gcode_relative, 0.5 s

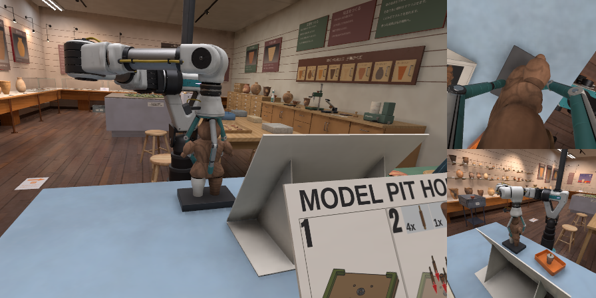R 574 -126 110, -2 1 -100, -98 20 2, 54, tips 0 -41 199, 25 15 198, -25 14 198. Base. Camera 1210 -425 349, -85 47 -26, 47 88 6

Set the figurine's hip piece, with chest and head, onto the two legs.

G91 G1 X-0.5 Y0.6 Z-3.7 A0.0 B0.0 C0.0 S38.3
M100 (thumb) 0.0 -6.7 1.1
M100 (index) 2.9 5.2 2.3
M100 (middle) -1.9 6.7 2.0
